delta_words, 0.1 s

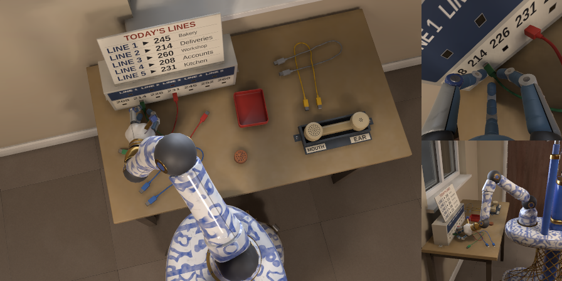R -230 1457 462, -3 52 85, 46 76 -45, 22, tips 0 -19 146, 17 10 147, -16 9 146. Base. Camera 1510, -1 97 25, 100 1 0

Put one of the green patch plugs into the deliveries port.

R right 3 away 1 tipnear 1 cw 1 tipleft 17 close 6t500504500i496497500m503499500
